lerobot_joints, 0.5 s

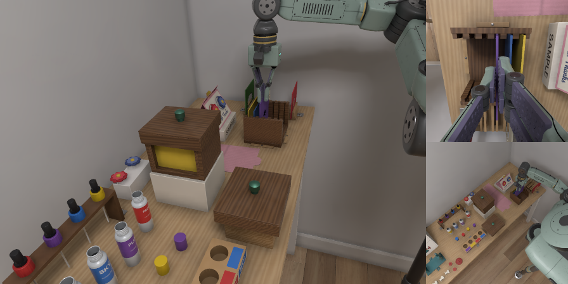R joints 91 106 -77 105 113 -97 109, 602 -251 143, 0 7 -100, 100 -1 0, 2. Torso joints 618. Base. Camera 426 545 497, 35 -77 -53, -93 -36 -9
{"j1.pos": 91.0, "j2.pos": 106.5, "j3.pos": -76.6, "j4.pos": 105.5, "j5.pos": 113.3, "j6.pos": -96.9, "j7.pos": 108.6, "grip.pos": 2, "t1.pos": 618.4, "forward.pos": 0.0, "left.pos": 0.0, "turn_left.pos": 0.0}

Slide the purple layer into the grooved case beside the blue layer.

{"j1.pos": 91.6, "j2.pos": 104.3, "j3.pos": -78.5, "j4.pos": 107.8, "j5.pos": 110.4, "j6.pos": -94.8, "j7.pos": 109.2, "grip.pos": 15, "t1.pos": 618.5, "forward.pos": 0.0, "left.pos": 0.1, "turn_left.pos": 0.0}
